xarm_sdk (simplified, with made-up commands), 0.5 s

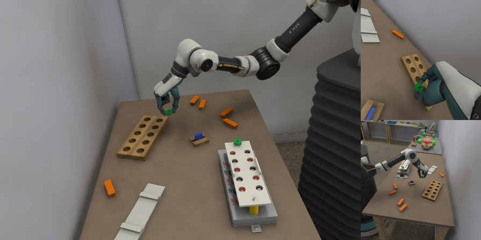R 534 -434 126, -1 0 -100, 95 -31 -1, 9, tips 15 30 124, 15 63 126, 7 45 63, -10 42 56, -22 41 51. Base. Camera 954 357 667, -42 -72 -55, -82 56 -10
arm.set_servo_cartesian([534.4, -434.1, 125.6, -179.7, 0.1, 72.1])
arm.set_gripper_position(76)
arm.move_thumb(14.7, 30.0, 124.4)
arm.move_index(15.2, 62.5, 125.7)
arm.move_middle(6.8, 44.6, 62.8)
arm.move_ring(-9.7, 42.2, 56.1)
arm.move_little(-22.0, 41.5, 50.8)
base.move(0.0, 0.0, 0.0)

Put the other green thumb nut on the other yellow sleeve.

arm.set_servo_cartesian([535.1, -434.2, 125.3, -179.7, 0.1, 72.1])
arm.set_gripper_position(0)
arm.move_thumb(16.2, 46.8, 119.4)
arm.move_index(18.0, 45.7, 119.8)
arm.move_middle(6.8, 44.6, 62.7)
arm.move_ring(-9.8, 42.3, 56.0)
arm.move_little(-21.7, 41.5, 50.7)
base.move(-34.5, 3.8, 16.8)
